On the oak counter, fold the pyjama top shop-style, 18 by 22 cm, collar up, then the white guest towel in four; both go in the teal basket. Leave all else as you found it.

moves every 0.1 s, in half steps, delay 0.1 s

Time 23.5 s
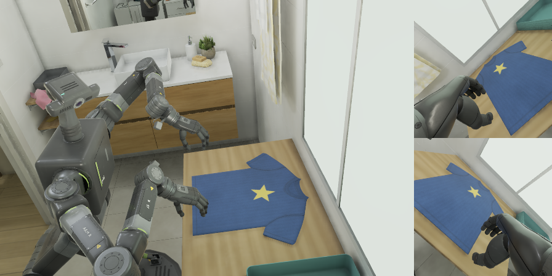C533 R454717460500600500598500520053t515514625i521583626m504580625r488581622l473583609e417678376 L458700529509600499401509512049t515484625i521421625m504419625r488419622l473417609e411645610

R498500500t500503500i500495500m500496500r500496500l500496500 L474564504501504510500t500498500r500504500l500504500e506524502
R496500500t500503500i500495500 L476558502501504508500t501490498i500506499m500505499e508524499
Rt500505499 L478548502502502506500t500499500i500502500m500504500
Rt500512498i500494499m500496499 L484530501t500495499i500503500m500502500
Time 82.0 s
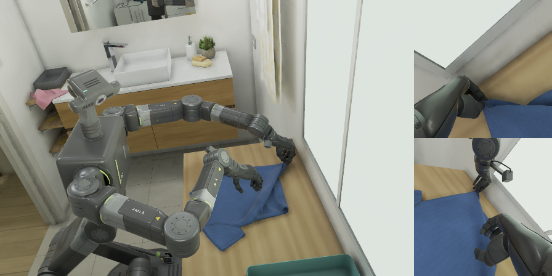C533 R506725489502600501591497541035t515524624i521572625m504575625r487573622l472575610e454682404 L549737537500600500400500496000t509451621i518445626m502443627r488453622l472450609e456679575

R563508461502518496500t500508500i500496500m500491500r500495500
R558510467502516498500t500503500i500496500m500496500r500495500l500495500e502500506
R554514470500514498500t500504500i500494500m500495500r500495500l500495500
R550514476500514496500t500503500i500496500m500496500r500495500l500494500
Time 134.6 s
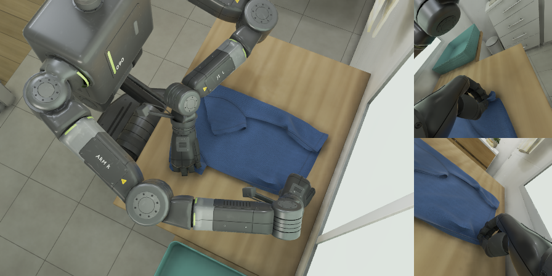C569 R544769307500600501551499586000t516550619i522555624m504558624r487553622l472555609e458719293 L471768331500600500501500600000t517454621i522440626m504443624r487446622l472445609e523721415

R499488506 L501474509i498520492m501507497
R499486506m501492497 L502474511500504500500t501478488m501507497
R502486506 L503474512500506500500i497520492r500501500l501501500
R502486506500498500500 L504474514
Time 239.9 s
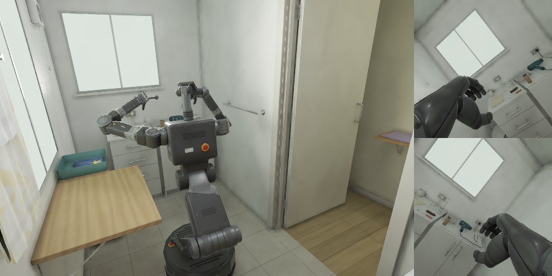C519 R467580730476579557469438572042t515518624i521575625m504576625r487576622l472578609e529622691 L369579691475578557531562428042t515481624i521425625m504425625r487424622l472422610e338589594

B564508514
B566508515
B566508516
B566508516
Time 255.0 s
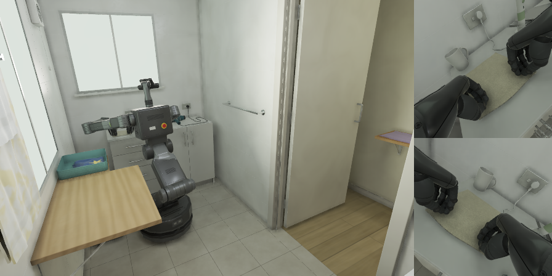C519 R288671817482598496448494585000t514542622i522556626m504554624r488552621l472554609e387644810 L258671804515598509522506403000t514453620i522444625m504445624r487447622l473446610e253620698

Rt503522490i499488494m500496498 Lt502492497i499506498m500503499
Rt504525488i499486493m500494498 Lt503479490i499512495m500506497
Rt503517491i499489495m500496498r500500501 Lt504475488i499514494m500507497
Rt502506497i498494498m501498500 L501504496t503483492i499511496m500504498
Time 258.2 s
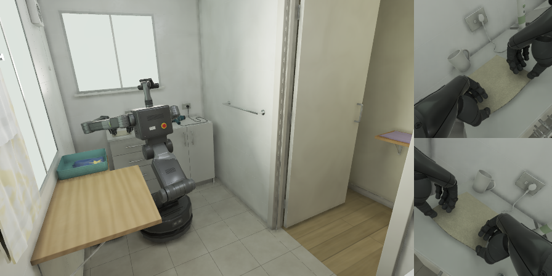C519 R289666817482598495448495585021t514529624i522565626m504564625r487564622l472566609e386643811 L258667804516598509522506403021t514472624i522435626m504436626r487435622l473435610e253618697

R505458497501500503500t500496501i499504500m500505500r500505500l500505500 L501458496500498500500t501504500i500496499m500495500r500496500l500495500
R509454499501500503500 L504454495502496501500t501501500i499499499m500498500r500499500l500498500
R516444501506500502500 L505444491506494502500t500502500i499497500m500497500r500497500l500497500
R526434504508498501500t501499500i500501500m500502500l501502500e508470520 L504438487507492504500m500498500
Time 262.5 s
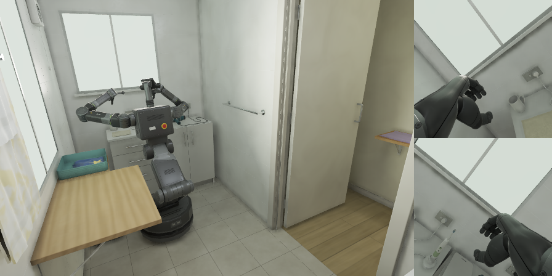C519 R357583846470581550458442569039t515520624i521574625m504574625r487574622l472576609e439610825 L270583793470582549543558431040t515481624i521426626m504426626r487426622l472423609e253590693

B494494446
R503498499 B493494440
B493493435
B493493430
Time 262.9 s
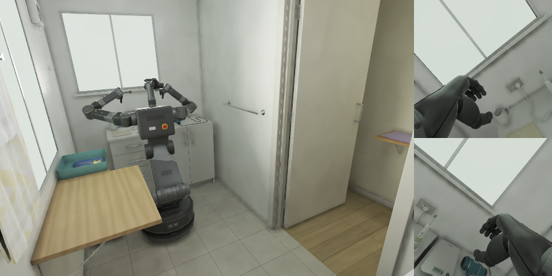C519 R384583848478581554469442575039t515520624i521574625m504574625r487574622l472576609e461610814 L289583809478582553532558425040t515481624i521426626m504426626r487426622l472423609e256590714

B492492426
B491492423
L501496496502500501500 B491492421
B491492418
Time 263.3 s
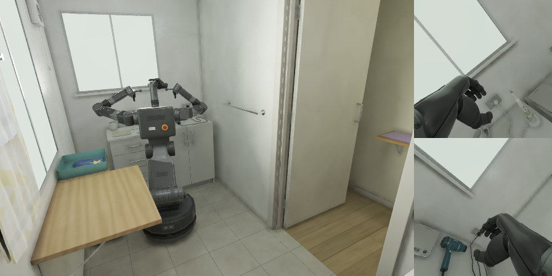C519 R419583844490581558486442580039t515520624i521574625m504574625r487574622l472576609e487610793 L318583826490582557514558419040t515481624i521426626m504426626r487426622l472423609e265590741

B491492417
B491491415
B491491416
B490491417
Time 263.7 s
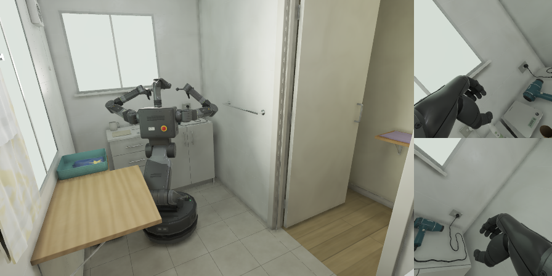C519 R458583829505581558507442581039t515520624i521574625m504574625r487574622l472576609e511610764 L355583838505581558494558419040t515481624i521426626m504426626r487426622l472423609e282591768

L501498496 B490492418
B491492419
B492492421
B492492425
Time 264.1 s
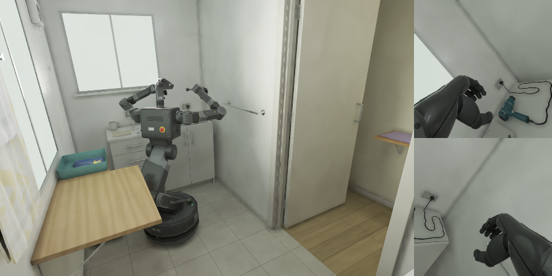C519 R491583805519581555527442577039t515520624i521574625m504574625r487574622l472576609e526610729 L394583839519581555474558423040t515481624i521426626m504426626r487426622l472423609e306591790

B492493429
B492493433
B493494438
B494494443
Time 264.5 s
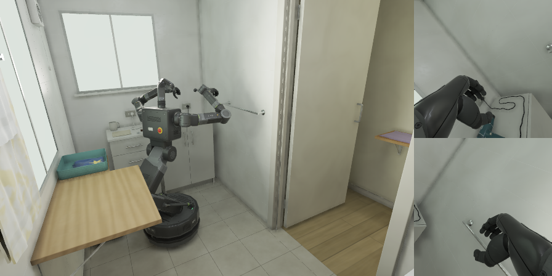C519 R515583779531581550543442569039t515520624i521574625m504574625r487574622l472576609e532610696 L428583833530581550458558430040t515481624i521426626m504426626r487426622l472423609e331591804

B495495448
B495495455
B496496461
B497496468
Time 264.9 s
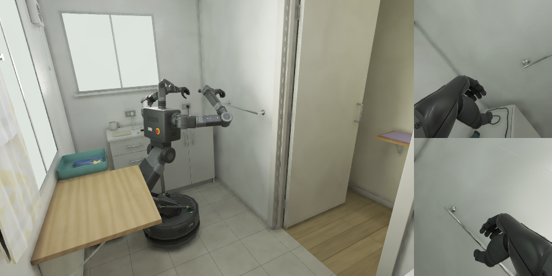C519 R528583756538581544553442561039t515520624i521574625m504574625r487574622l472576609e532610672 L451583823538581544447558438040t515481624i521426626m504426626r487426622l472423609e351591810

B497497475
B498498483
B499499489
hold
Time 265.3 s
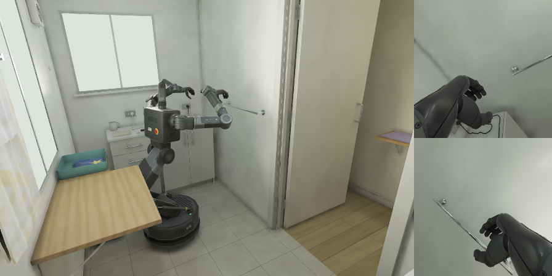C519 R533583744542581541558442557039t515520624i521574625m504574625r487574622l472576609e531610660 L461583817541581541442558443040t515481624i521426626m504426626r487426622l472423609e361591812

hold
L498498499
hold
hold
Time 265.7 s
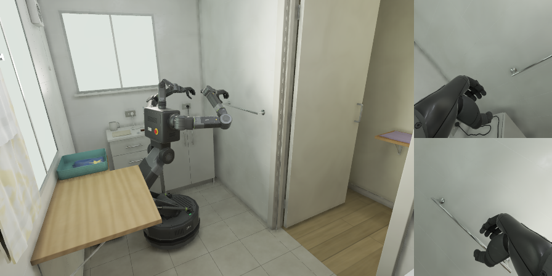C519 R534583743542581541558442556039t515520624i521574625m504574625r487574622l472576609e530610659 L462583817542581541442558443040t515481624i521426626m504426626r487426622l472423609e362591813

R499514497496500505500 L499514497496500505500
R498532499491500510500 L499532497491500510500
R498548499488500513500 L498548499488500513500
R498554499485500514500 L496554499487500515500
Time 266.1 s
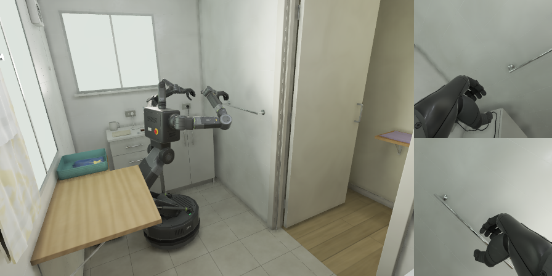C519 R533588743538585537561447559039t515520624i521574625m504574625r487574622l472576609e530611659 L462587817538585537440553441040t515481624i521426626m504426626r487426622l472423609e362591813

R498560499484500516500 L496560499484500516500
R498564499484500516500 L497564497482500515500
R498568499482500517500 L496568499482500517500
R498566499482500517500 L496568499484500518500e499510502
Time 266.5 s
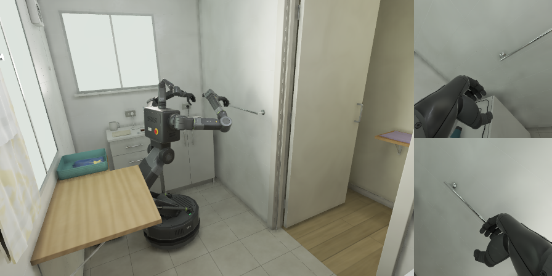C519 R533601743528592527566461564039t515520624i521574625m504574625r487574622l472576609e530616659 L461601816528592527434539435040t515481624i521426626m504426626r487426622l472423609e362595813

R497562501484498518500 L496564499484500518500
R497558501484500516500 L497556497484500516500
R498550499488500513500e497512497 L497550497488500513500
R499540497490500512500 L496540499491500510500
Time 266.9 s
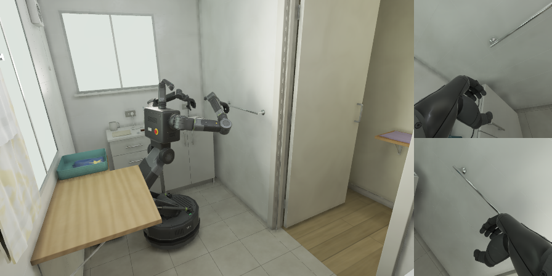C519 R532615743516597516570477568039t515520624i521574625m504574625r487574622l472576609e529621660 L460615816516597516430523432040t515481624i521426626m504426626r487426622l472423609e363597814

R499522497494500506500 L497522497494500506500
L499508497
hold
hold
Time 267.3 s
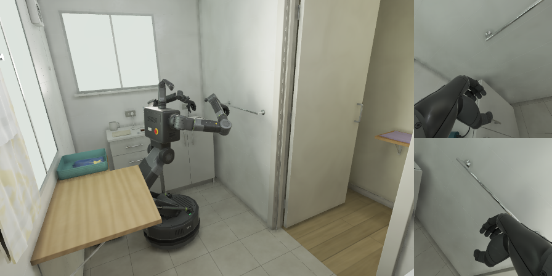C519 R532619743512598512570483569039t515520624i521574625m504574625r487574622l472576609e529622659 L460619816512598512430517431040t515481624i521426626m504426626r487426622l472423609e363598814

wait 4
L500496500
hold
R499498497
L499498497
hold
B500500498
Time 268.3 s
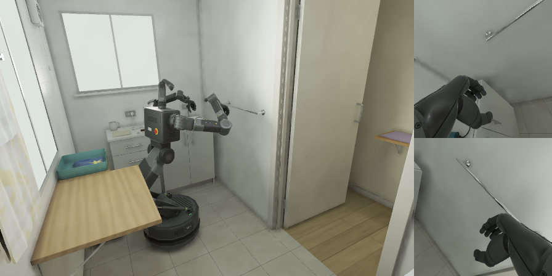C519 R532619743513598512570482569039t515520624i521574625m504574625r487574622l472576609e529622659 L460619816512598512430517431040t515481624i521426626m504426626r487426622l472423609e363598814

B500500494
B501500488
B501501481
B502501474
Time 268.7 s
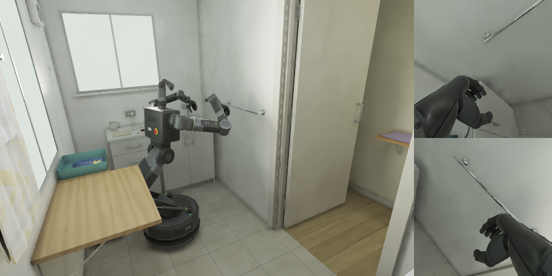C519 R533619740513598512572482567039t515520624i521574625m504574625r487574622l472576609e529622657 L463619815513598512428518433040t515481624i521426626m504426626r487426622l472423609e366598815

B502501468
B503501462
B503501456
B503501450
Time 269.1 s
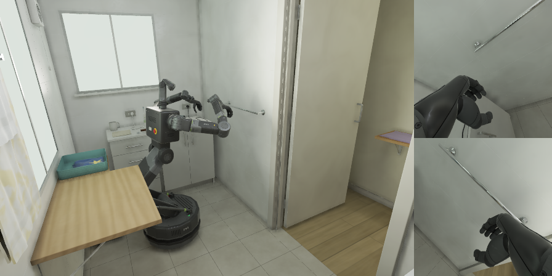C519 R539619727514598510579482559039t515520624i521574625m504574625r487574622l472576609e526622646 L477619809514598511421517441040t515481624i521426626m504426626r487426622l472423609e378598819

B503501445
B504502440
B504502436
B505502432
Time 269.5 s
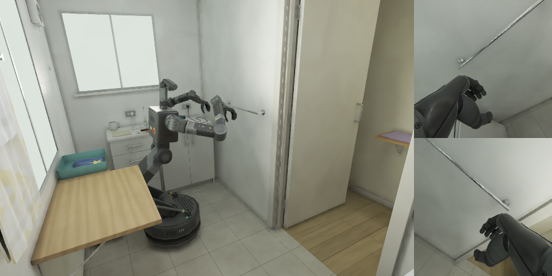C519 R545619705516598508588482545039t515520624i521574625m504574625r487574622l472576609e519622628 L498619796515598508412517455040t515481624i521426626m504426626r487426622l472423609e401598822

B505501428
B505501425
B505502421
B505502418
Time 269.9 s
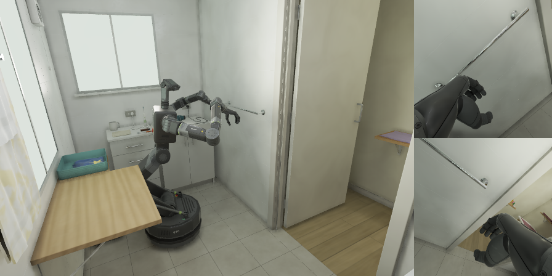C519 R547619675517598504595483524039t515520624i521574625m504574625r487574622l472576609e505622606 L522619774517598504405517476040t515481624i521426626m504426626r487426622l472423609e432598821

B505502419
B506502417
B506502416
B505502415
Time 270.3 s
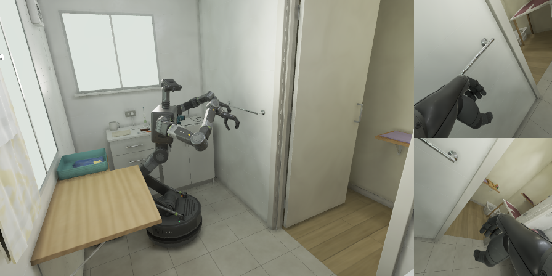C519 R541619641518598500598482500039t515520624i521574625m504574625r487574622l472576609e484622586 L541619744517598500402517500040t515481624i521426626m504426626r487426622l472423609e466598812

B505502416
B506502416
B506502416
B505502420
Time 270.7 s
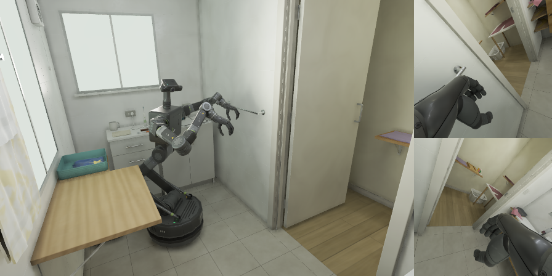C519 R527619610517598496595482475039t515520624i521574625m504574625r487574622l472576609e457622571 L553619709517598496405517525040t515481624i521426626m504426626r487426622l472423609e498598794

B505502422
B505502423
B505501427
B504501432
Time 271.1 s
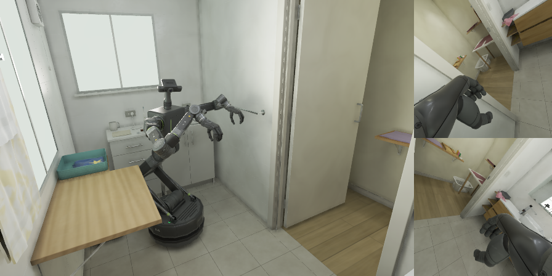C519 R507619585515598492587482453039t515520624i521574625m504574625r487574622l472576609e429622563 L556619675515598492413517547040t515481624i521426626m504426626r487426622l472423609e522598770

B504502436
B504502441
B504501445
B503501450
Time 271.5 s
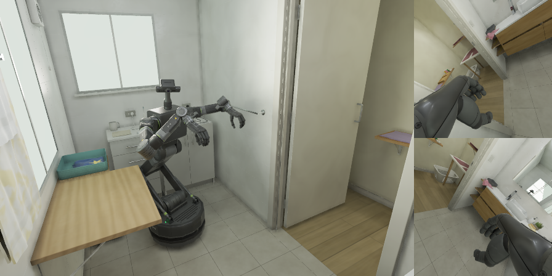C519 R487619569514598489576482438039t515520624i521574625m504574625r487574622l472576609e406622562 L552619648514598489424517562040t515481624i521426626m504426626r487426622l472423609e538598747

B503501456
B503501461
B502501468
B501501474
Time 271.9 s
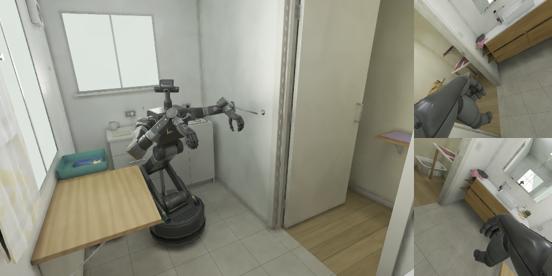C519 R472619560512598487567482428039t515520624i521574625m504574625r487574622l472576609e390622564 L547619630512598487432517572040t515481624i521426626m504426626r487426622l472423609e546598729

B501501481
B501500487
B500500494
B499501495
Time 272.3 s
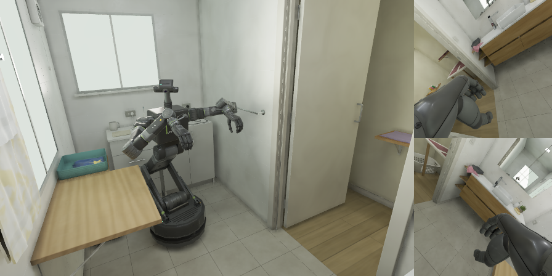C519 R466619557511598487564482425039t515520624i521574625m504574625r487574622l472576609e383622566 L544619624511598487436517575040t515481624i521426626m504426626r487426622l472423609e548598721

B498503491
B496506483
B494510474
B493513466
